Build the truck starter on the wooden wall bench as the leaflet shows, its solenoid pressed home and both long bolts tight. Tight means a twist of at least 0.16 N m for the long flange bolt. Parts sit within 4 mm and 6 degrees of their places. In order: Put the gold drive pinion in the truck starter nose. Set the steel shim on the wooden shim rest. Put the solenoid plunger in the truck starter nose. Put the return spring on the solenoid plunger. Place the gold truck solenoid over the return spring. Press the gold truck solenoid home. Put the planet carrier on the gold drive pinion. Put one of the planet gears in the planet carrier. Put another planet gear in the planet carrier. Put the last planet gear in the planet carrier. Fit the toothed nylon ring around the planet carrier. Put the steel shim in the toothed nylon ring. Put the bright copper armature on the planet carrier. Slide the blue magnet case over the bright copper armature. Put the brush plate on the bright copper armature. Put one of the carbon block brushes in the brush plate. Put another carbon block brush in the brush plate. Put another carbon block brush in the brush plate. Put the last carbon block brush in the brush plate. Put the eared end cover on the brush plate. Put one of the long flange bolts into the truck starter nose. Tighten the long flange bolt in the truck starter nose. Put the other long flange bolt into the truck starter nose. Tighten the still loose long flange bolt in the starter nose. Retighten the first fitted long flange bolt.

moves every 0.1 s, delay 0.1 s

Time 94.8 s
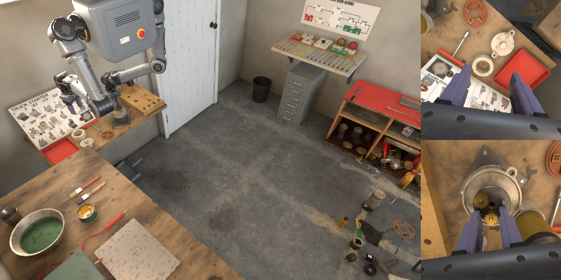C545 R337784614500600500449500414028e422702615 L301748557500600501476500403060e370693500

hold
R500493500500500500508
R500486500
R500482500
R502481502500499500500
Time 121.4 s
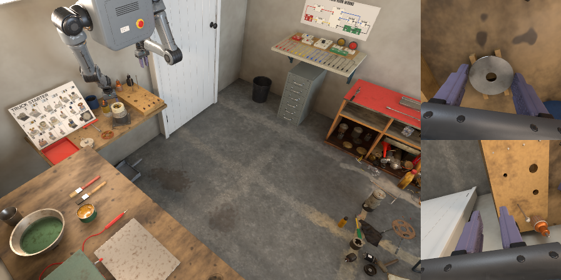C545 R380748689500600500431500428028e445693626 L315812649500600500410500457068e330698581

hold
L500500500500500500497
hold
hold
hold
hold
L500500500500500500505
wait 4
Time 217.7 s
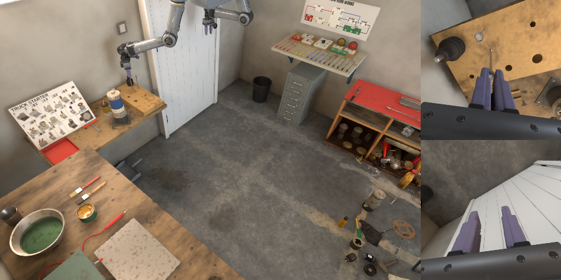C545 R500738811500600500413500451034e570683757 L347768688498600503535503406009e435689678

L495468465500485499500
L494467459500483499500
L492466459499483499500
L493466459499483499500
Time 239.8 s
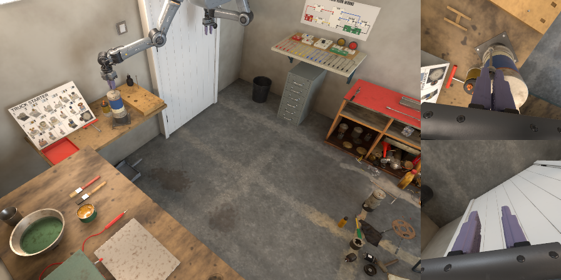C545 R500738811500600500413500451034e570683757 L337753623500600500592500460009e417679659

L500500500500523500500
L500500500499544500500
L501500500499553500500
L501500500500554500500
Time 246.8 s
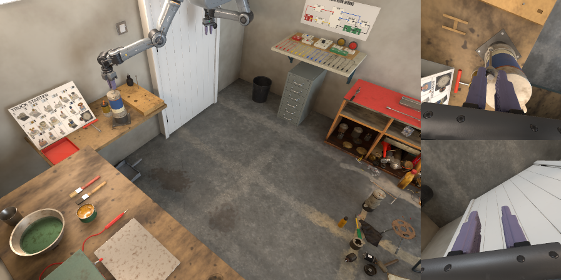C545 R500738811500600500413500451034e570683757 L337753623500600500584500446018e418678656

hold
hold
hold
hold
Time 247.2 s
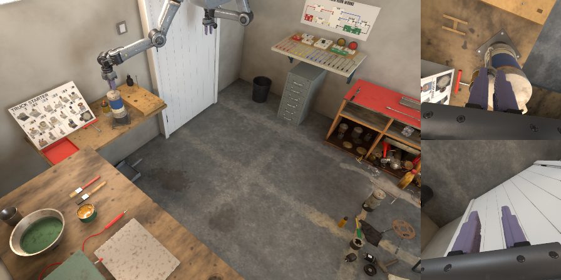C545 R500738811500600500413500451034e570683757 L337753623499600500584500445010e418678655

L500500500500503500500
L500500500500522500500
L500500500500542500500
L500500499500551500500
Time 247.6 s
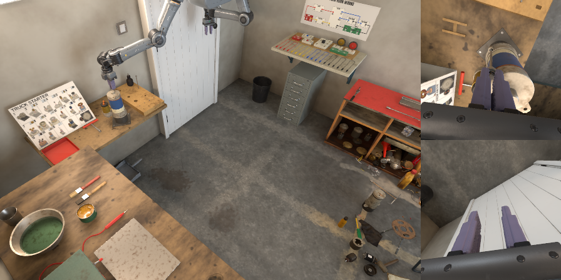C545 R500738811500600500413500451034e570683757 L337753623499600500569500428009e417677653

L500500499499553500500
L500500499499553500500
L500500500499553499500
L500500500499553499500
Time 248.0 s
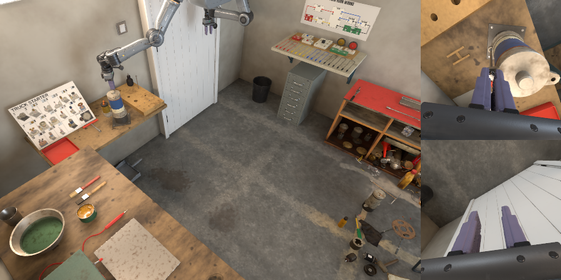C545 R500738811500600500413500451034e570683757 L337753623499600500506500400009e415674647

L500500500500553500500
L500500500500553500500
L500500500500553500500
L500500500500553500500
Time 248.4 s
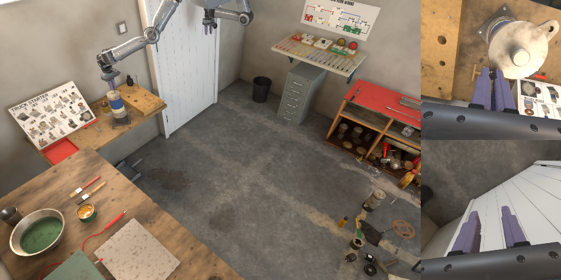C545 R500738811500600500413500451034e570683757 L337753623500600500425500434009e410665638

L500500500500553500500
L500500500499552500500
L500500500499552500500e495491494
L500500500500553500500
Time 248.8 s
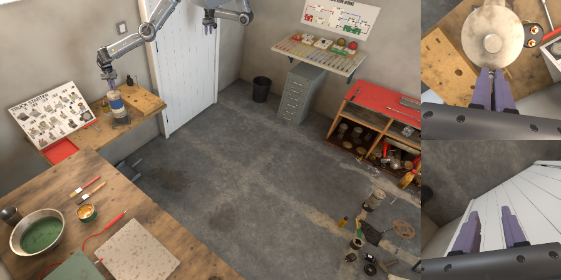C545 R500738811500600500413500451034e570683757 L337753623500600500400500509009e407660635

L500500500500552500500
L500500500500552500500
L500500500500552500500
L500500500499553500500e496493497
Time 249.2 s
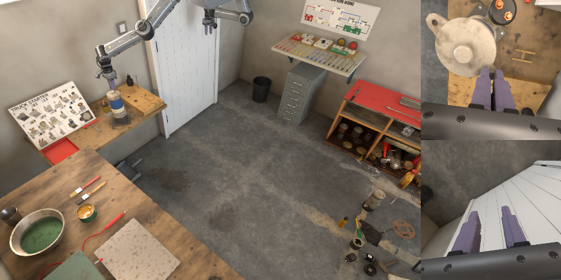C545 R500738811500600500413500451034e570683757 L337753623500600500437500578009e404655633

L500499500499553500500
L500499500500552500500
L500499500500552500500
L500499500500553500500
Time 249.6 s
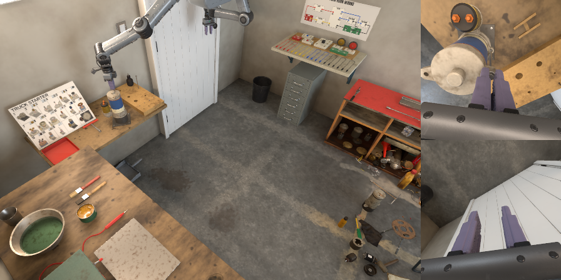C545 R500738811500600500413500451034e570683757 L337753623500600500502500600009e403653631

L500499500499553500500e496494498
L500499500499552500500
L500499500500549500500
L500499500500530499500
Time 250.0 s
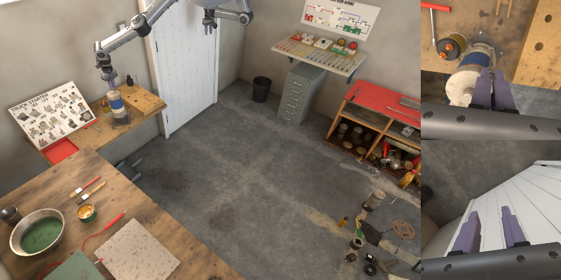C545 R500738811500600500413500451034e570683757 L337753623499600500580501560009e401648630

L500499500500510500500
hold
hold
L500499500500500500510
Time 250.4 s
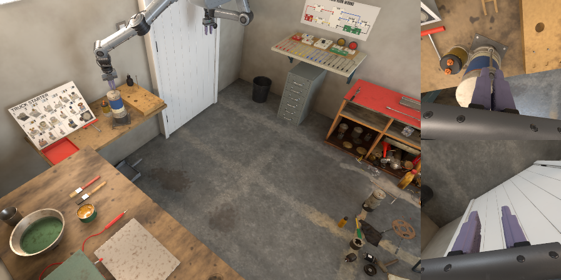C545 R500738811500600500413500451034e570683757 L337753623499600500589501545009e401648630

L500499500500500500509
hold
hold
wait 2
L500500500500496500500
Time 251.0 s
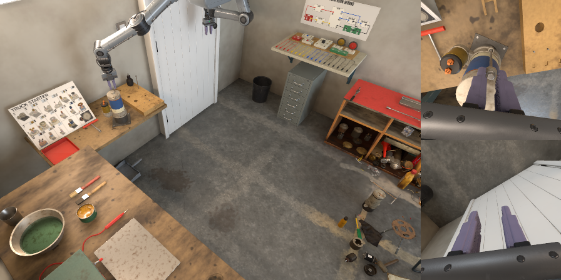C545 R500738811500600500413500451034e570683757 L337753623499600500589501545018e401648630

L500500500500477500500
L500501500500458500500
L500501500500449500500
L500500500500447500500
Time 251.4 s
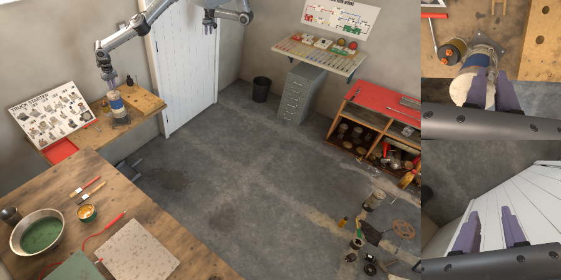C545 R500738811500600500413500451034e570683757 L336753623499600500562500578018e402650631

L501500500500448500500
L500500500500448500500
L500500500500447500500e505511504
L500500500500447500500
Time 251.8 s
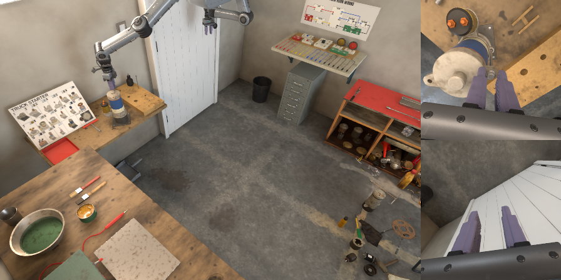C545 R500738811500600500413500451034e570683757 L337753623500600500497500600018e403652631

L501501500500448500500
L500500500500448500500
L500500500500447500500
L500500500500447500500
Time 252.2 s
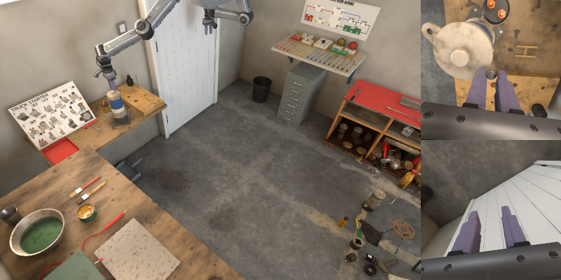C545 R500738811500600500413500451034e570683757 L337753623500600500425500567018e405656633

L500500500500448500500e508512506
L500500500500448500500
L500501500500447500500
L499500500500447501500
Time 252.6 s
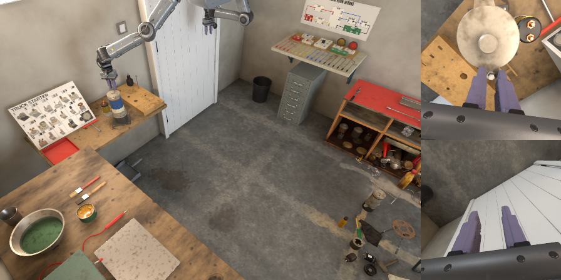C545 R500738811500600500413500451034e570683757 L337753623500600500400500492018e408661635

L500500500500448500500
L501500500500448500500e508515512
L499500501500447500500
L500501500500448500500
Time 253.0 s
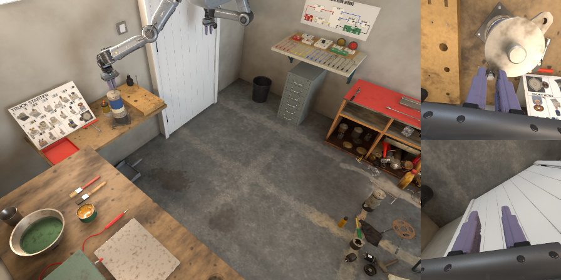C545 R500738811500600500413500451034e570683757 L337753623500600500445500417018e412668641

L500500500500448500500
L500500500500448500500
L500500500500448500500
L500500500499448500500
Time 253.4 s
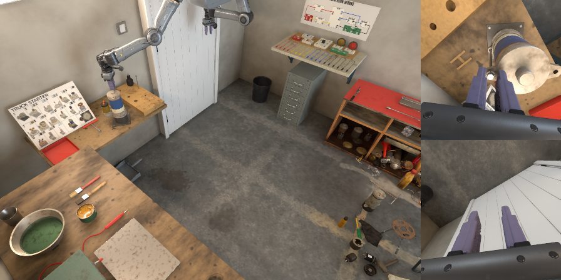C545 R500738811500600500413500451034e570683757 L337753623500600500522500402018e415674648

L500500501499448500500
L500500500500451500500
L499500500500470500500
L499500500
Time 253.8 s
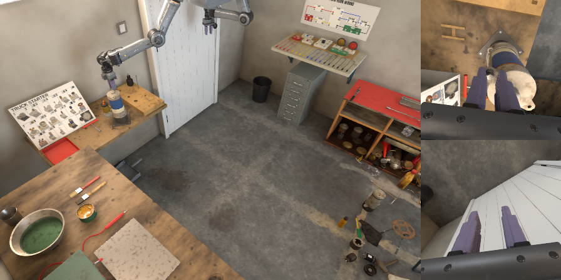C545 R500738811500600500413500451034e570683757 L337753623500600500582500443018e417678654

hold
hold
L500501500
L500502500500500501482
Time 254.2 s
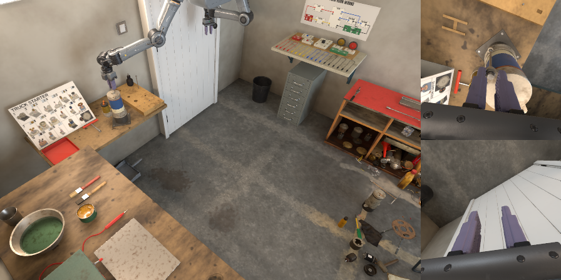C545 R500738811500600500413500451034e570683757 L337753623500600500584500445018e417678654

hold
hold
hold
hold
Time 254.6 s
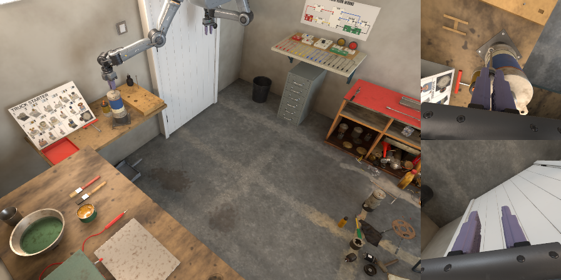C545 R500738811500600500413500451034e570683757 L337754624499600500584501446009e417678654

hold
L500499499500504499500
L500499499500523499500
L500499499499542500500
L500499499499551500500
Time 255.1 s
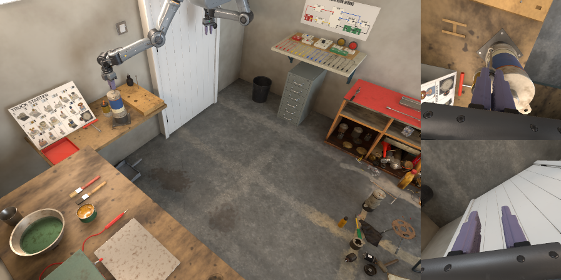C545 R500738811500600500413500451034e570683757 L337754624500600500575500434009e417677653

L500499499499553500500
L500499499499553500500
L500499499500553500500
L500499499500553500500
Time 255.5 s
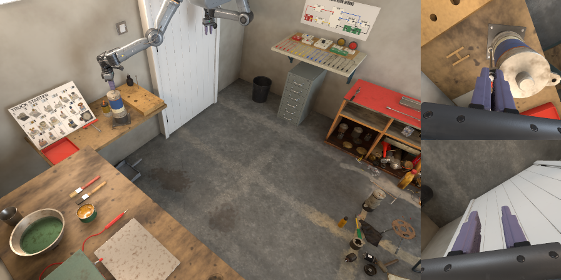C545 R500738811500600500413500451034e570683757 L337754623499600500506500400009e415673646

L500499500499553500500
L500499500499553500500
L500499500499553500500
L500499500499553500500
